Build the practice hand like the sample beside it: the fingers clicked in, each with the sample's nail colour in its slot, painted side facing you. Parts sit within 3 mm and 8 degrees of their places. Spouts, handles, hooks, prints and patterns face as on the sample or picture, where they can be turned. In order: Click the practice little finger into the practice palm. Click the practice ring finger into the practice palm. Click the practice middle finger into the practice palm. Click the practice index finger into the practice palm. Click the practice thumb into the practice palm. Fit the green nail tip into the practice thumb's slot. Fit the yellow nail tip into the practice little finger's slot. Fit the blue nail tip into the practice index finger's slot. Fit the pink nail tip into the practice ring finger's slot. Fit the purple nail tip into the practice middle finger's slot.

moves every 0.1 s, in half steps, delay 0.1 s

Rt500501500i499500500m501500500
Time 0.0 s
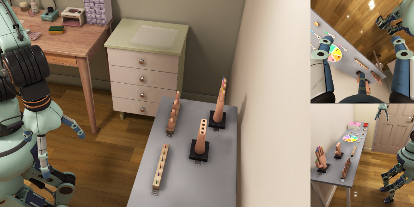C539 R433647385500600500491500600142t500418647i571541647m429541647e383567454

R502502513500502500500t500512500i490494500m510494500
R505506535500504500500
R508508562500508500500t500511499i491495499m509495499
R512512586500512500500t500507499i491495499m509495499
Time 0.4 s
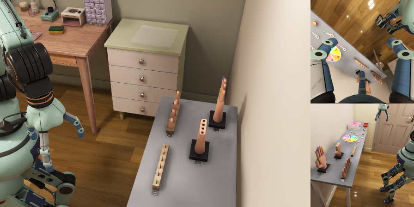C539 R434647390500600500494500600126t500429647i561535647m439535647e381566456

R515514601502514499500t500506500i490495500m510495500
R515514605502514499500t500505500i490494500m510494500
R515516605502514499500t500506500i489494500m511494500
R515516605503512501500t500507500i490494500m510494500
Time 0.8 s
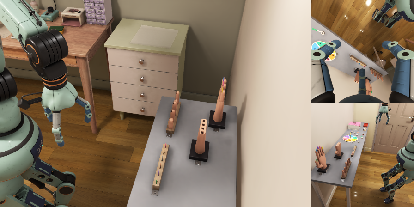C539 R437650412500600499504501600105t500436647i551530647m449530647e374564466

R516514603503512501500t500508500i490494500m510494500
R515516605502514499500t500508500i490494500m510494500
R515516605502514499500t500508500i490494500m510494500
R516514607503514501500t500509500i490494500m510494500
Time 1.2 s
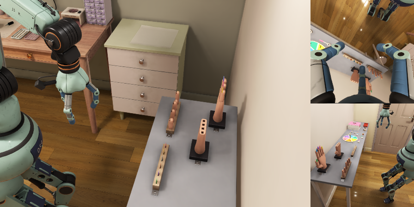C539 R440654435500600499514501599081t500446646i539523647m461523647e366563470

R516516607503514501500t500509500i490494500m510494500
R518516606503514501500t500512500i490494500m510494500
R517514604503514501500t500512500i489494500m511494500
R516514603502514499500t500512500i490494500m510494500
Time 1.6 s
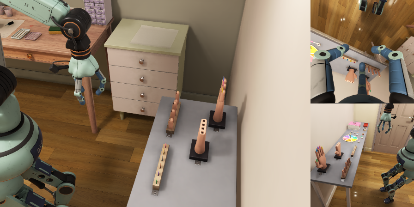C539 R444657459500600499525501597055t500458647i528516647m472516647e363563468

R515516605502514499500t500512500i495497500m505497500
R515516605503514501500t500512500i496498500m504498500
R516516603503514501500t500503500i498499499m502499499
R518514599503512501500t500508497i487492494m513492494
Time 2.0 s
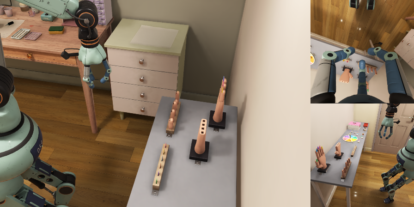C539 R447661482500600499535501594034t500473647i520512647m480512647e367563465

R515512586503510501500t500504500i499500500m501500500
R511510563502508499500t500509497i491495496m509495496
R507506536t500514495i486492492m514492492
R503502512503502501500t500500501i505503502m495503502
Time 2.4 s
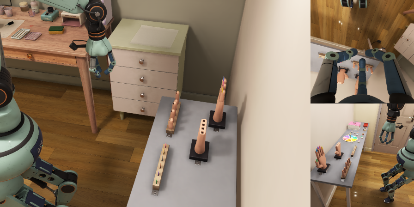C539 R449663498500600499542501591018t500479645i513508644m487508644e375564467

Ri509505504m491505504
Rt500492504
hold
B504502495
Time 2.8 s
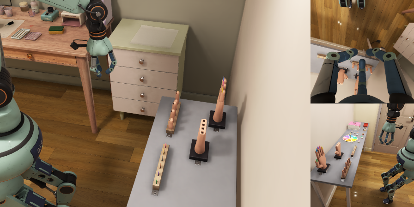C539 R449663499500600500542500591026t500478646i518510646m482510646e376565467

B514507482
B528513465
B541518450
B549521440
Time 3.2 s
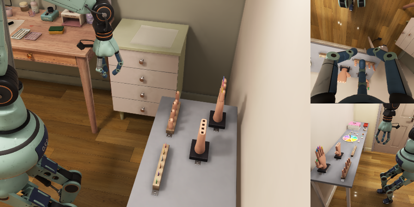C539 R459663497500600501549499587028t500477647i519511646m481511646e382565470

B552522436
B551521437
B545519443
B537516454
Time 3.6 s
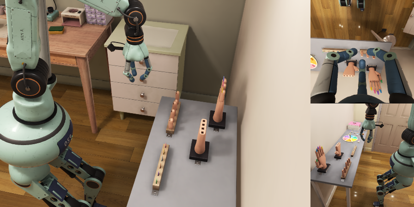C539 R486663490500600501564500576028t500477647i519511646m481511646e404565478

B524511470
B510505486
hold
hold
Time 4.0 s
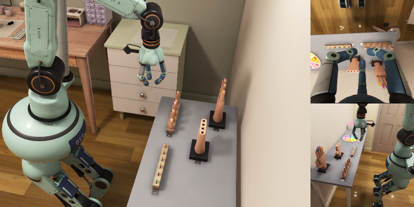C539 R497664485499600501570500571028t500477647i519511646m481511646e417565480

hold
hold
hold
hold
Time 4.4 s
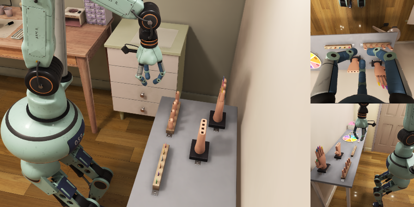C539 R495663485500600500570500571028t500477647i519511646m481511646e416565480

hold
hold
R511512509
R522526522499498498500
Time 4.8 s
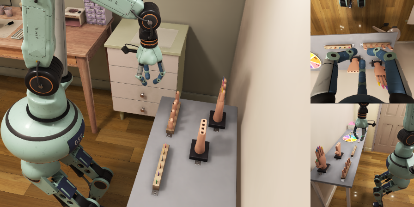C539 R496664485500600500570500571028t500477647i519511646m481511646e416565480

R532544534
R541556543
R548566550500498500500
R549568551
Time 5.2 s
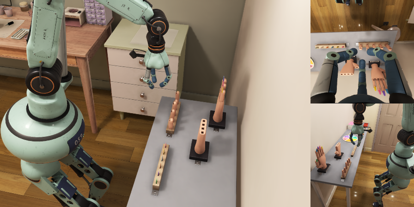C539 R503674493500600500569500572028t500477647i519511646m481511646e426567481

R546568551
R546568551502498499500
R546568551
R545570549502498499500
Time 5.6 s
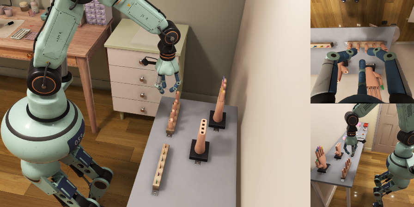C539 R514689505500600500568501573028t500477647i519511646m481511646e443574486

R543568546
R540562541501498497500
R531548532
R519532521
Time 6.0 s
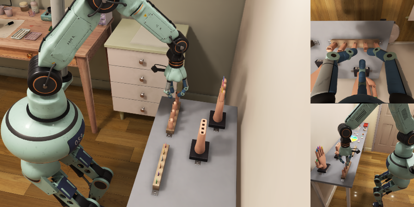C539 R523704515500600500567500574028t500477647i519511646m481511646e458584493

R509516511
hold
R500498500500500500500
hold
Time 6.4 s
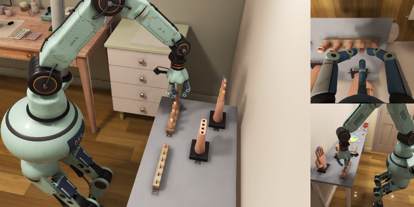C539 R525707517500600500567500574028t500477647i519511646m481511646e461588495

hold
R502512499
R502524499
R502530499
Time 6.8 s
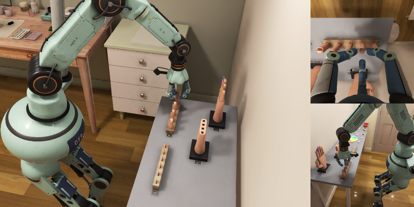C539 R525708517500600500567500574028t500477647i519511646m481511646e462588495

R502530499
R500528500
R500524500
R500514500
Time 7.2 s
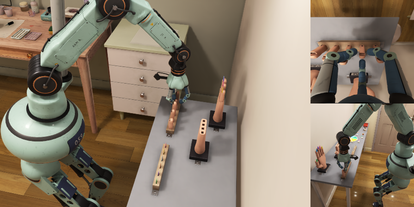C539 R525715516500600500567500574028t500477647i519511646m481511646e465591496

R500504500
hold
Rt500505500i496498500m504498500
hold
Rt500505500
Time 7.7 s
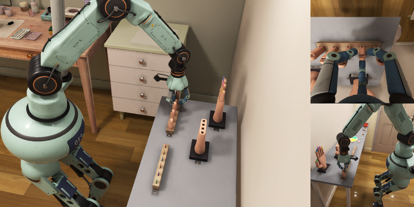C539 R525716516500600500567500574025t500480647i518510646m482510646e466592496

Rt500505500i496498500m504498500
Rt500505500i496498500m504498500
Rt500503500i499499500m504498500
Rt500499500i501500500m502499500
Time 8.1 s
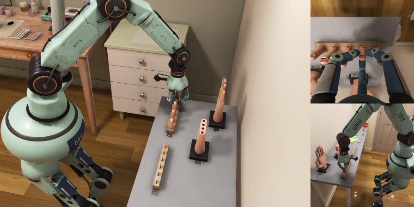C539 R525716516500600500567500574017t500484647i514509647m486508647e466592496

Rt500504498i495496498m503498498
Rt500508496i491494495m507496496
Rt500507497i492495496m505496497
hold
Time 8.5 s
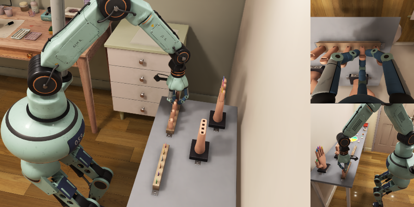C539 R525716516500600500567500574014t500485647i514509646m488507646e466592496

Ri494495497
hold
Rm505497497
hold
R500498500
R500486500
R500474500
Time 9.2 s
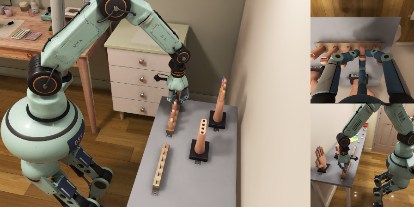C539 R525716516500600500567500574014t500485646i513509646m488507646e466592496

R500464500i494494497m505498498
R501456497
R504436488
R508422476
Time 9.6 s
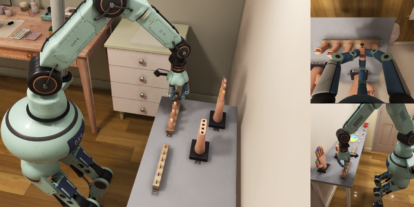C539 R525708516500600500567500574014t500485646i514509647m488507646e462588495

R513418455i493494496
R519430434t500507497i492493495m505497497
R525442418i491493495m506496497
R526456410t500508497
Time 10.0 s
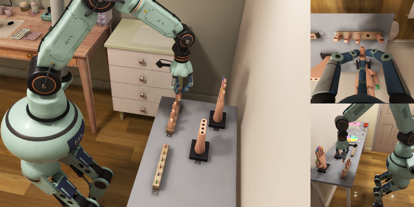C539 R528691507501600500567500574014t500485646i514508647m488507646e456582489

R527464407
R528466406t500508496
R529468403i491492495
R527470404
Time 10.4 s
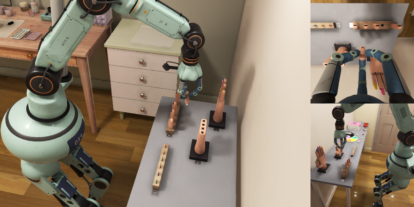C539 R534682486500600500567499574014t500485647i514508646m488507646e455582482

R527474404
R528480402
R526492403
R524500409
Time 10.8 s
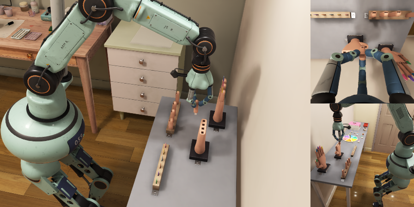C539 R540677465500600500567500574014t500485646i514508646m488507646e458585474

R518504430
R512504453
R506504477
R503502493
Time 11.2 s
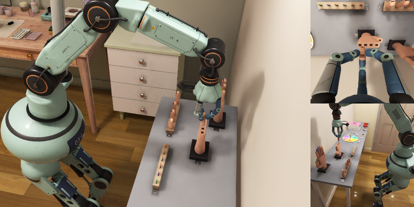C539 R544677449500600500567500574014t500485646i514508646m488507646e463589468

hold
hold
R498510501
R496520501
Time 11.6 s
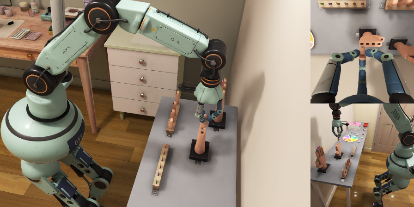C539 R545677448500600500567500574014t500485646i514508646m488507646e463590468

R497522499
R500518500
R500516500
R500514500
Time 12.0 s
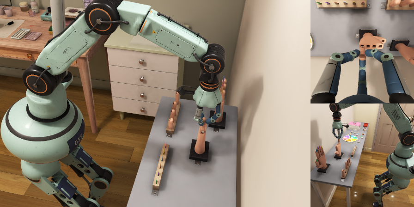C539 R544682448500600500567500574014t500485646i514508646m488507646e464591468

R500510500
hold
hold
hold
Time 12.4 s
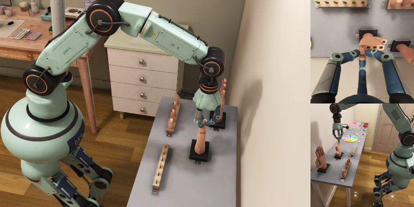C539 R544684448500600500567500574014t500485646i514508646m488507646e464591467

R501508502t501512494i486488491m511493494
R501518502t501517491i480485486m517490489
R500524500t501517491
R500530500t501517491
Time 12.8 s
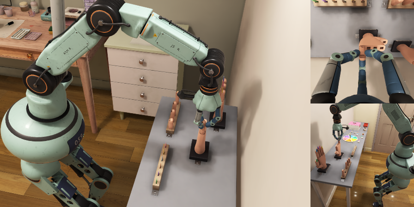C539 R544685448501600500567500574012t500486646i513508646m489506645e465592467

R499538503i480488487m518490488
R499546503
R499546503
hold
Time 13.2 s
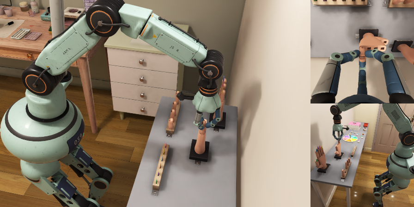C539 R544686448502600499567499574012t500486645i512509644m489507643e465592467

hold
R499530503
R499518503
R499510503
R499502503t500512494i485490492m514492493
